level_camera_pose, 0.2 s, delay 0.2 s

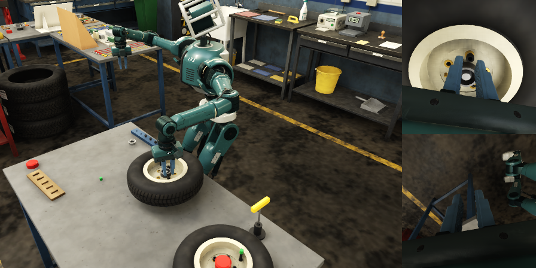R -463 679 1863, 0 100 -1, 94 0 34, 20. L -121 793 997, 0 100 0, -93 0 -37, 20. Base. Camera 922, 0 53 85, 100 -1 0
R384670716500600499594500534020 L470698499500600500407500463020 B500500500

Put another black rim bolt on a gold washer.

L469691500500600500407500464020
